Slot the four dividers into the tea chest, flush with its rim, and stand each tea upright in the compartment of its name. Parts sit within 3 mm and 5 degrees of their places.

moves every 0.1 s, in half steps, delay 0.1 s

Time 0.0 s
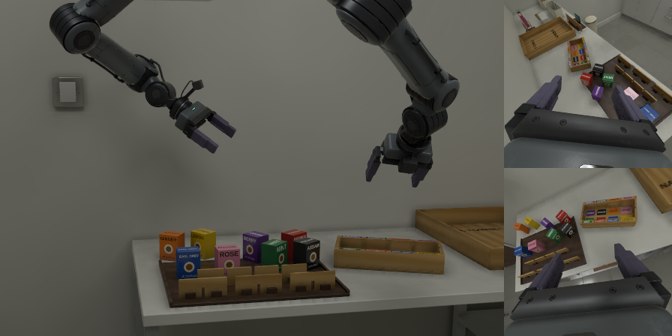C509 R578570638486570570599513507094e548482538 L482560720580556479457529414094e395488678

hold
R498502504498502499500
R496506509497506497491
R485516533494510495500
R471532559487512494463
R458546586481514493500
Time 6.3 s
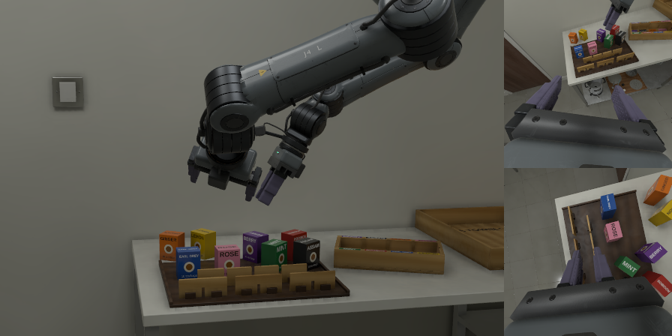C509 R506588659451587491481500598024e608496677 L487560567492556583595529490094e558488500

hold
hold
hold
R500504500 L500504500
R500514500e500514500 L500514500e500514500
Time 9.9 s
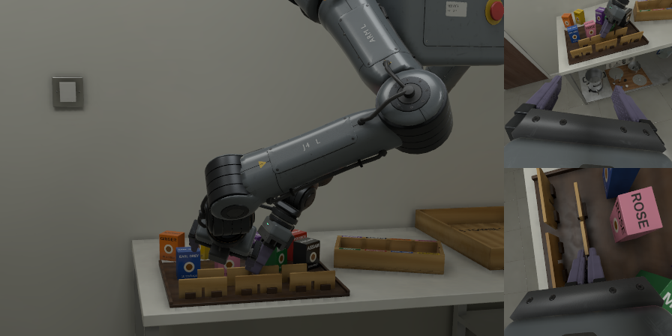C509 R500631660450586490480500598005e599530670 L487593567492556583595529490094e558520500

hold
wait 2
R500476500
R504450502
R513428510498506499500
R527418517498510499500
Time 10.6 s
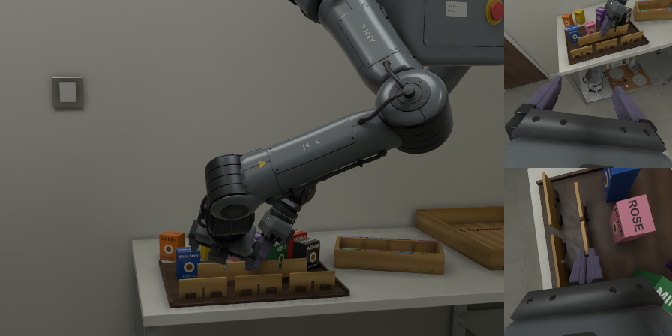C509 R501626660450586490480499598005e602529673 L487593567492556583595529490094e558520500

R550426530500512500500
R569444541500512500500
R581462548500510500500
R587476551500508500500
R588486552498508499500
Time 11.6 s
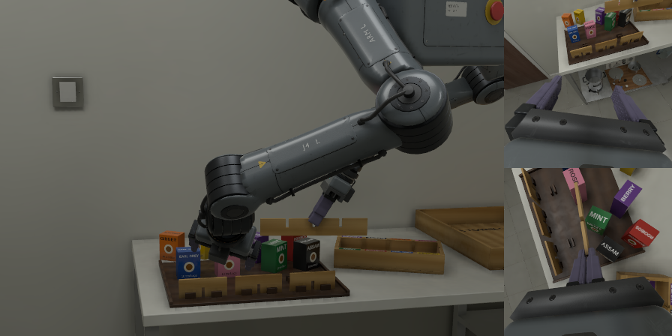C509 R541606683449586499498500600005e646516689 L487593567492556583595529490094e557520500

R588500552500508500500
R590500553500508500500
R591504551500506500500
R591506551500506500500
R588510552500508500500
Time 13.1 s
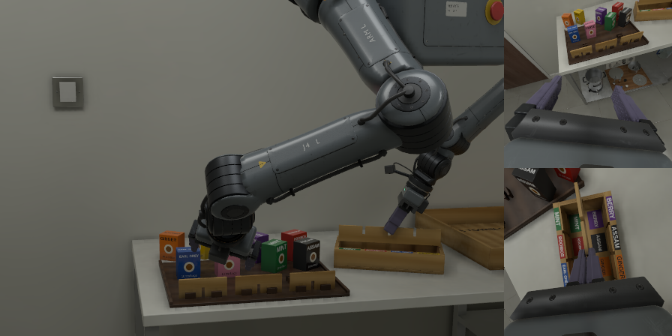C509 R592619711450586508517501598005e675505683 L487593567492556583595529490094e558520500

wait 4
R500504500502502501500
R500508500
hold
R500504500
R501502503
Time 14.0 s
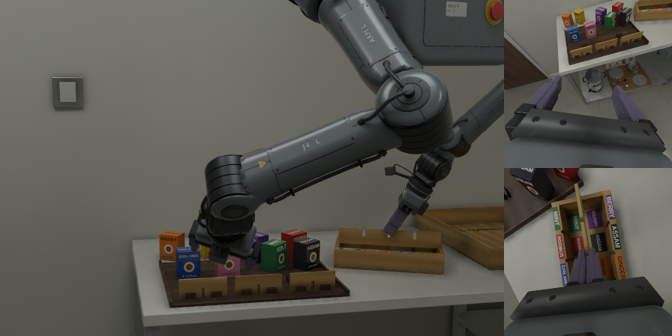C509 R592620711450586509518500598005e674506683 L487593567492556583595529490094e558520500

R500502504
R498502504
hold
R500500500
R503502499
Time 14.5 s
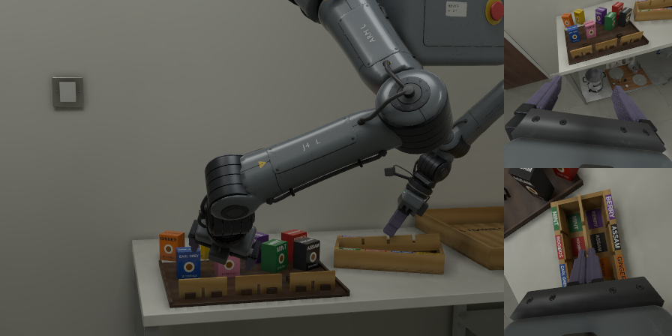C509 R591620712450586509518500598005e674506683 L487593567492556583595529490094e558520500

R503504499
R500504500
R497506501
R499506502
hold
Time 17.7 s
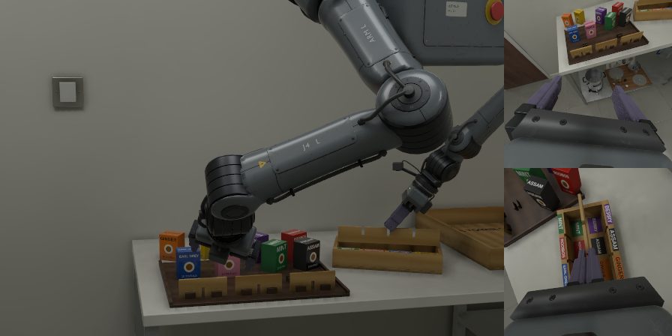C509 R592616712440579511518500598005e678504681 L487593567492556583595529490094e558520500

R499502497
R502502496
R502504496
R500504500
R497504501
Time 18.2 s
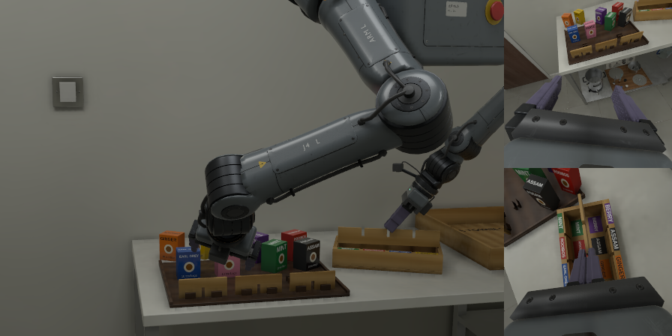C509 R592617712440579511518500598005e678505681 L487593567492556583595529490094e558520500

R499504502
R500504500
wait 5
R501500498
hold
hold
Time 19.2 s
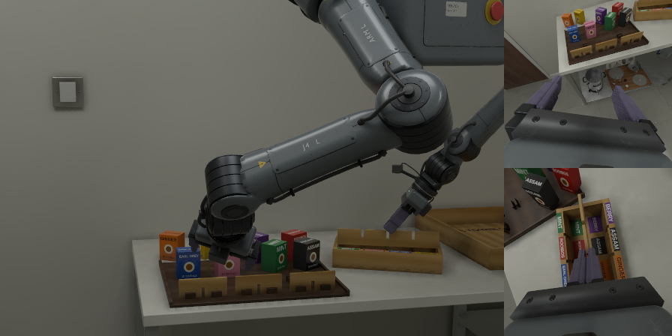C509 R591618712440579511518500598005e677505681 L487593567492556583595529490094e558520500

hold
R503516499
R503532499
R505538498501500498500
R507536499
R508540497
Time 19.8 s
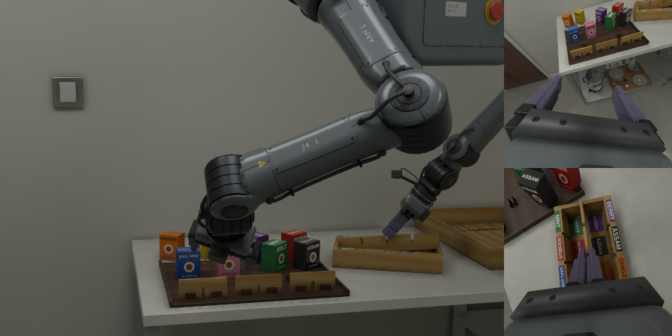C509 R591622712439578511518500598006e675509680 L487593567492556583595529490094e558520500

R508536497
R508530497
hold
hold
R508522497
R510516498
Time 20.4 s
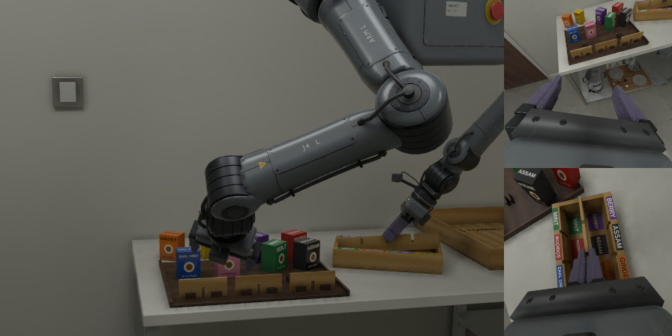C509 R591624712439579511518500598005e674510680 L487593567492556583595529490094e557520500

R511508496
R512504497501502494500
R512502497
R510502498499500497500
hold
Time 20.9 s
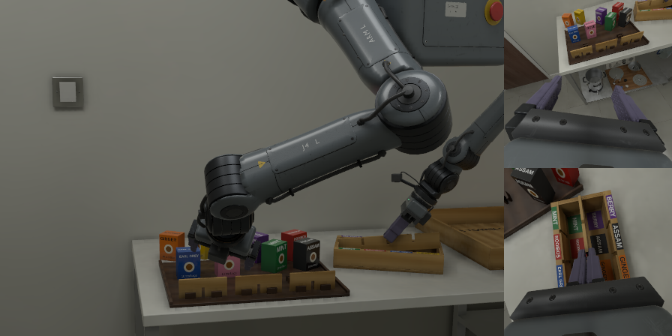C509 R592624711441580512519499598005e675509680 L487593567492556583595529490094e558520500

hold
R504500500
R504498500498500499500
R504496502
R501492503499500502500
R499490502500500504500
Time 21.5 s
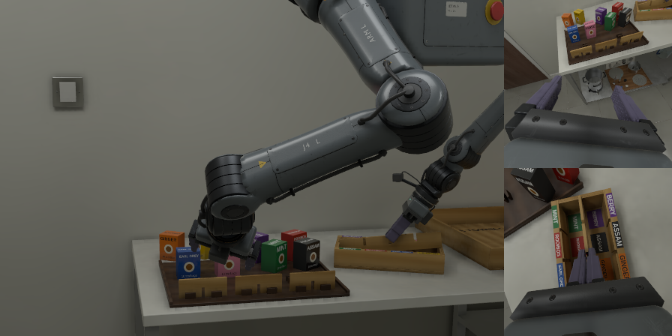C509 R593623711441580511518500598005e675508680 L487593567492556583595529490094e558520500

R500488500502500505500
R500488500503500508500
R500490500502500510500
R500492500500500509500
R500494500
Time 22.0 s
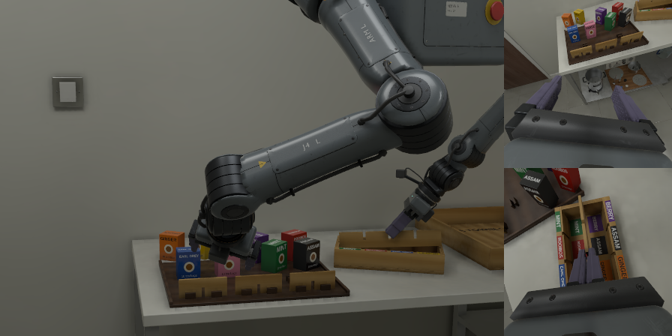C509 R593621711436576512518500598005e677507679 L487593567492556583595529490094e558520500

R500496500501500503500
hold
hold
hold
R497500501
R497502501499500502500
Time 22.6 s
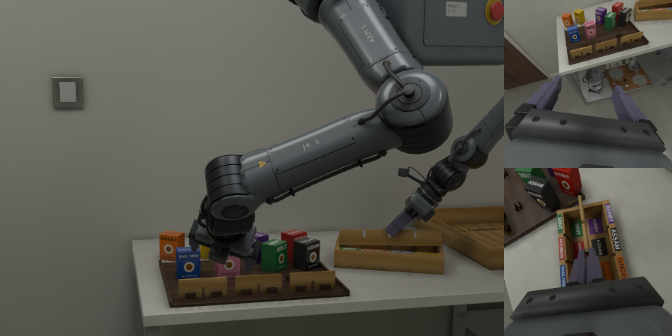C509 R592620711435575512518500598005e678507679 L487593567492556583595529490094e558520500

R497504501
hold
R499502497
hold
R501502498499502502500
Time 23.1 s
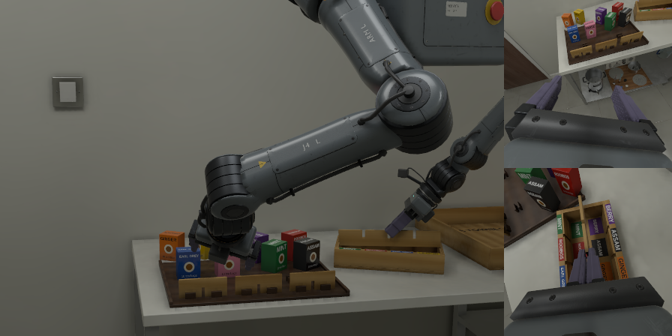C509 R592620711434574512518501598005e677508679 L487593567492556583595529490094e558520500

R500504500501500503500
R500506500501500503500
R502506501
R502504501500500504500
hold
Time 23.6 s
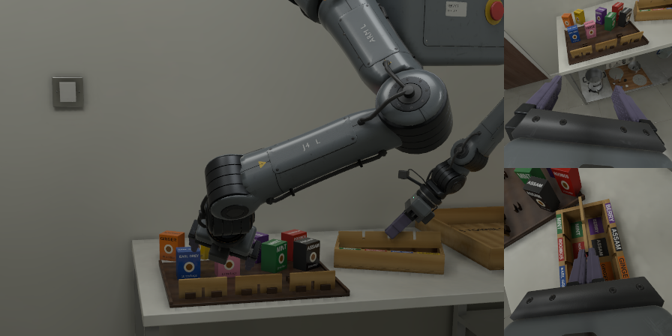C509 R592621711434574512519501598005e677509679 L487593567492556583595529490094e558520500

hold
hold
R500498500502500501500
R498496499
R498494499501498503500
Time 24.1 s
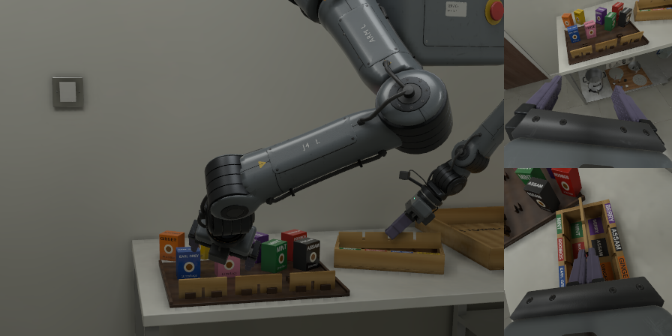C509 R592621712433573513519501598005e677509678 L487593567492556583595529490094e558520500

R497494501
R497496501
hold
hold
hold
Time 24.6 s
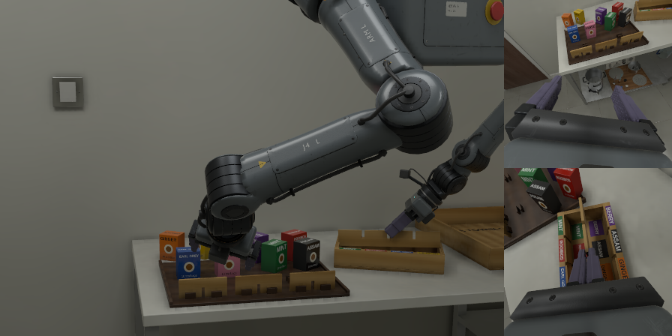C509 R592620712432572512518500598005e677509678 L487593567492556583595529490094e558520500

R498500499501500503500
hold
R498502499
R498502499
R498504499
R498504499
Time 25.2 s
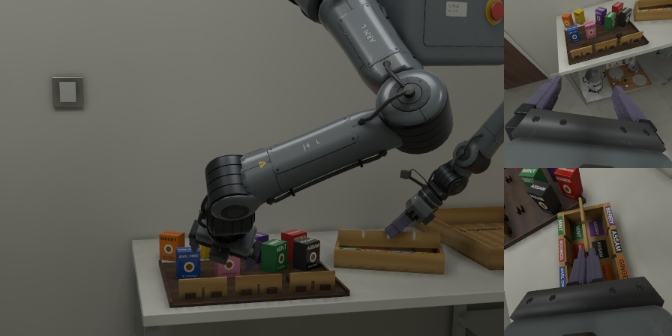C509 R592621711431571513518500598005e677509678 L487593567492556583595529490094e558520500

R498506499
R500508500
R500508500
hold
hold
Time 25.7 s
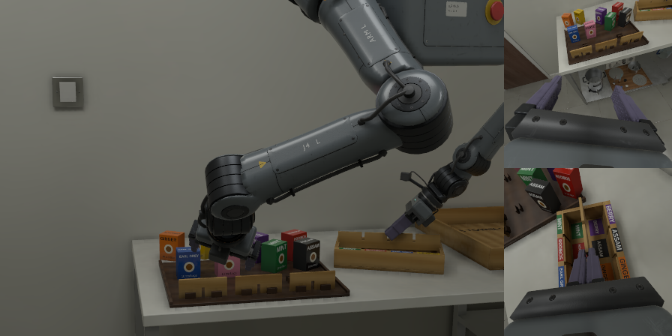C509 R592622711431571513518500598005e676510678 L487593567492556583595529490094e558520500

hold
R500512500499500502500
R502526501
R501530498499500502500
R503526499
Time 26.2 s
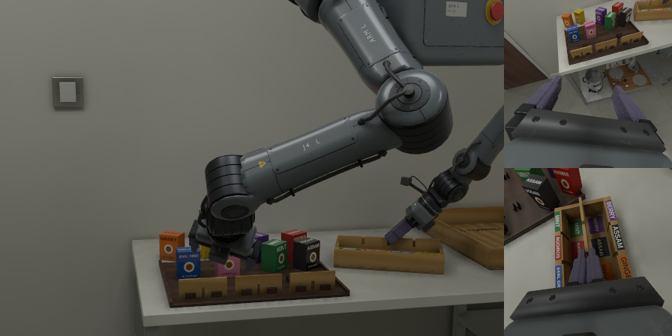C509 R592627711430570512518501598005e674513677 L487593567492556583595529490094e558520500

R500522500499500502500
R500516500
R500508500
hold
hold
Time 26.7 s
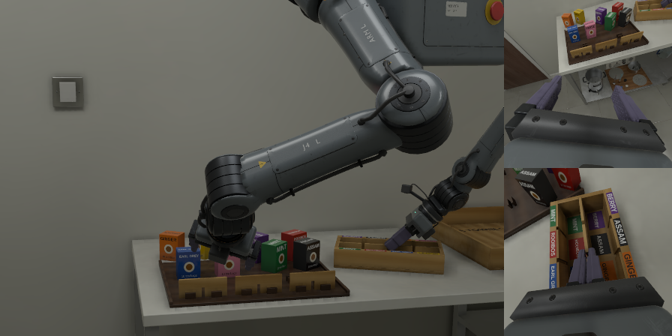C509 R592630711429569512518501598005e672516676 L487593567492556583595529490094e558520500

hold
R503500499
R503500499500500500510
R503500499500500500509
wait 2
R500496500
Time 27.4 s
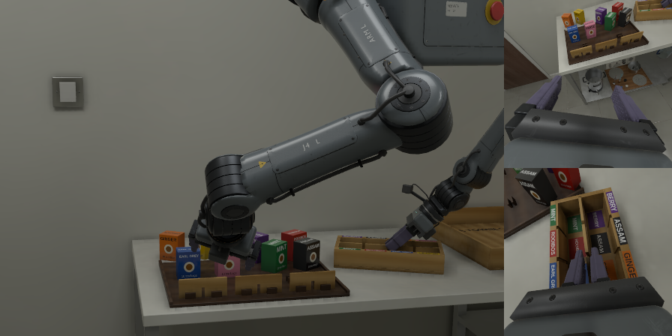C509 R592630711429570512518501598015e672516676 L487593567492556583595529490094e558520500

R499476502
R497454501
R498444499501498498500
R494446493500494496503
R473462468498488490500
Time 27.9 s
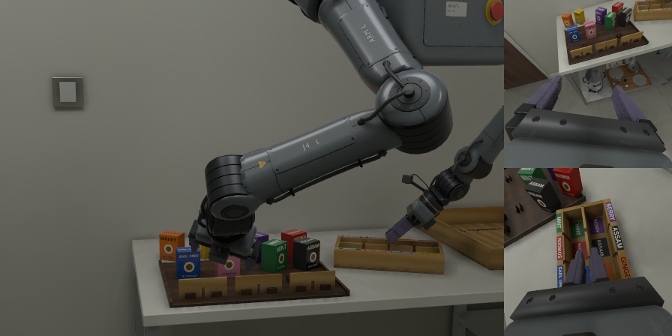C509 R592620711430570512518501598014e678508678 L487593567492556583595529490094e557520500

R451480440498484486500
R436492424500484487500
R435496422501486489503
R435498422500488491500
R434498423499490493500
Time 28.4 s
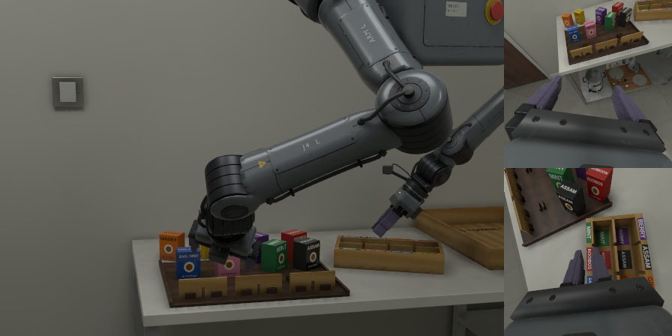C509 R578616694437578503505500600018e674510681 L487593567492556583595529490094e558520500

R432500423499492493500
R432502423501492494500
R432502423501490494503
R435502422500490491500e444534503
R434504423502490492500e437534502
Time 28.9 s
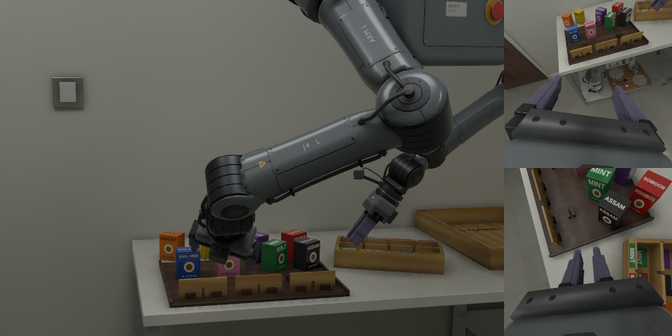C509 R559616672443582497496500600021e661519681 L487593567492556583595529490094e558520500

R436508424502488492500
R439512426501486487500
R447518434502484486503
R466520458503486488500
R488520483502490492500
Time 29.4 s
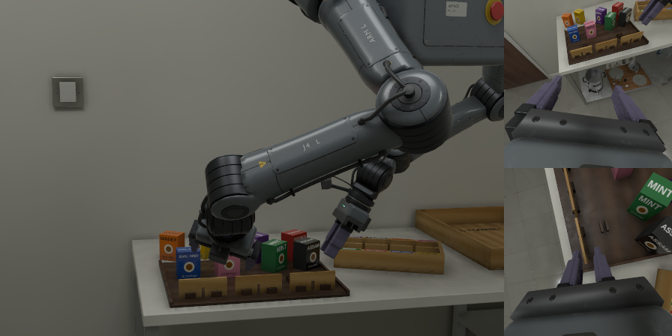C509 R544619654451587493484500599024e645527680 L487593567492556583595530490094e558520500

R501514498500494496500
R500508500
hold
R501502498
hold
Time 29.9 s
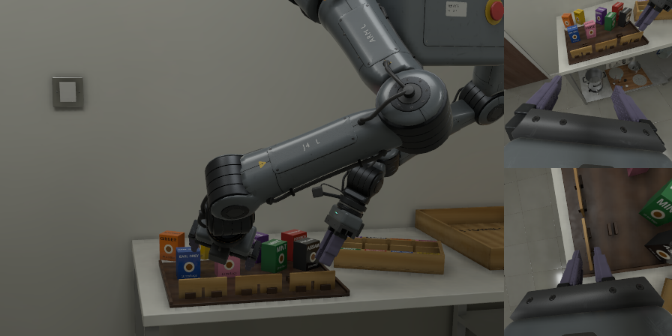C509 R542622652455589491479500598024e640528679 L487593567492556583595529490094e558520500

hold
R502522501
R502542501500500500491
R501542498
R500530500
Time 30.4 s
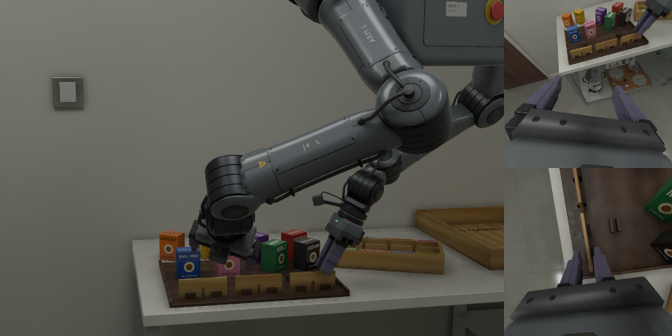C509 R542629652455589491479500598019e638531677 L487593567492556583595529490094e558520500

R499516502
R500506500
hold
R500500500500500500485
hold
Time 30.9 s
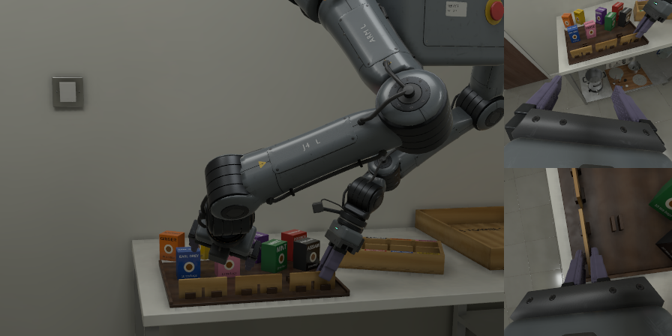C509 R542632652455589491479500598005e638531677 L487593567492556583595529490094e558520500

hold
hold
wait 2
R500474500
R502452501500502500500
R503454503500512500500
